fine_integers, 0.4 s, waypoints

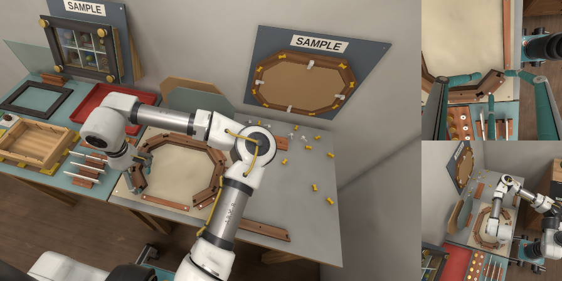R 397 74 905, 0 0 -100, -83 55 0, 66, tips 0 -35 199, 37 20 200, -36 19 200. Base. Camera 186 -238 1583, 53 13 -84, 25 -97 1
39657,7362,90544,-14815,27695,62,6645,0,-3532,19921,3738,1980,20011,-3641,1943,20015,0,0,0

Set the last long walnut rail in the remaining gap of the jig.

38826,-1422,93947,-23861,20472,30,5807,0,-3585,19915,3077,1807,19915,-3083,1753,19918,2,5,0
